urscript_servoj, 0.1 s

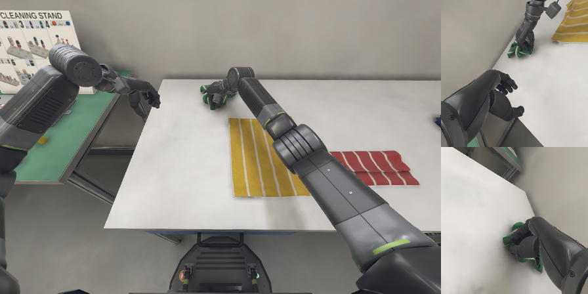R joints 74 -4 -39 37 48 -55 -30, 718 24 822, 17 0 -99, 63 76 11, 0, tips 15 38 126, 22 51 126, 3 51 126, -13 47 122, -28 49 110. L joints 71 52 -49 99 72 -74 8, 562 248 927, 1 -1 -100, -86 50 -1, 44, tips 15 -17 124, 21 -76 125, 4 -76 126, -12 -77 121, -28 -78 109. Torso joints 219. Base. Head 0 47. Camera 129 2 1295, 59 0 -81, 0 -100 0
servoj([1.2917, -0.0672, -0.6843, 0.6400, 0.8404, -0.9621, -0.5264]) # right
rq_move(255) # right
set_thumb([0.015, 0.038, 0.126]) # right
set_index([0.022, 0.051, 0.126]) # right
set_middle([0.003, 0.051, 0.126]) # right
set_ring([-0.013, 0.047, 0.122]) # right
set_little([-0.028, 0.049, 0.110]) # right
servoj([1.2446, 0.9149, -0.8606, 1.7212, 1.2543, -1.2944, 0.1361]) # left
rq_move(139) # left
set_thumb([0.015, -0.017, 0.124]) # left
set_index([0.021, -0.076, 0.125]) # left
set_middle([0.004, -0.076, 0.126]) # left
set_ring([-0.012, -0.077, 0.121]) # left
set_little([-0.028, -0.078, 0.109]) # left
set_torso([0.219])
set_base([0.000, 0.000, 0.0000])
set_head([-0.0002, 0.8210])

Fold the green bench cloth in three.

servoj([1.3033, -0.0581, -0.7282, 0.6320, 0.8801, -0.9479, -0.5184]) # right
rq_move(254) # right
set_thumb([0.016, 0.052, 0.121]) # right
set_index([0.020, 0.043, 0.123]) # right
set_middle([0.004, 0.048, 0.124]) # right
servoj([1.2428, 0.9146, -0.8614, 1.7204, 1.2536, -1.2927, 0.1355]) # left
rq_move(138) # left
set_thumb([0.015, -0.018, 0.124]) # left
set_index([0.021, -0.077, 0.125]) # left
set_little([-0.027, -0.078, 0.109]) # left
